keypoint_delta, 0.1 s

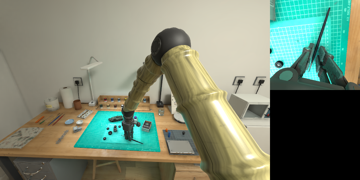R -45 622 595, 1 100 0, -44 0 -90, 16. Base. Camera 646, 0 38 93, 100 0 0

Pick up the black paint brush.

R500500500497501493504500508 B500500500
